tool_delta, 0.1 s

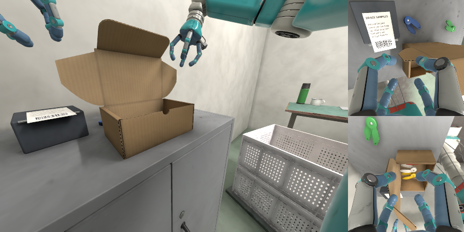R 30 -68 456, -31 92 -25, 0 -27 -96, 50, tips 0 -32 123, 32 0 123, 0 32 123, -32 0 123. L -245 -78 246, 22 93 30, -2 -31 95, 50, tips 0 32 123, 31 0 123, 0 -31 123, -31 0 123. Base. Head -40 17. Camera 1054, 0 30 95, 100 0 0

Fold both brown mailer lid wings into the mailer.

R482477482505500498501t500500499i500500500m500500500r500500500 L500500500t500500500i501500500m500500500r500500500
